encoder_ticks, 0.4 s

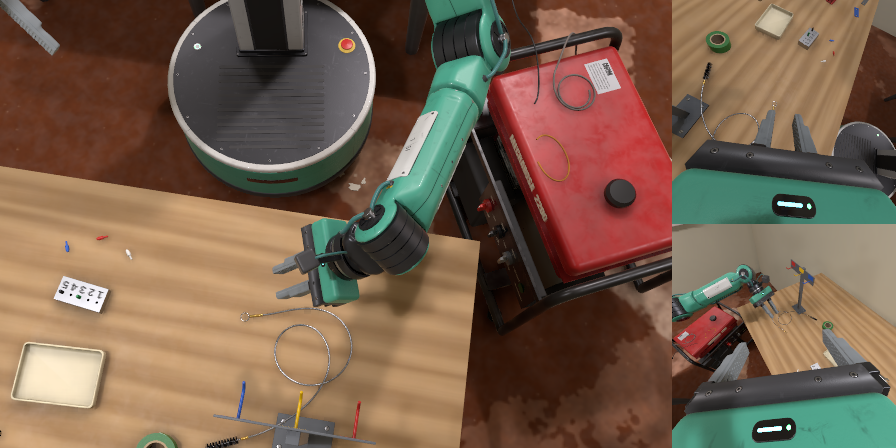R joints 57 40 -17 119 -101 88 -2, 579 -189 432, 53 64 -55, 81 -57 12, 110. L joints 54 20 -37 69 -100 81 -53, 740 93 136, 9 -69 -72, -99 -15 2, 26. Torso joints 644. Camera 954 163 1066, -31 1 -95, 1 100 0
2695,2506,1849,3403,895,3048,2023,110,2663,2281,1621,2836,906,2968,1447,26,644

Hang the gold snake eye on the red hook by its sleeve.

2695,2506,1849,3403,895,3048,2024,110,2662,2208,1582,2700,891,2905,1327,26,644
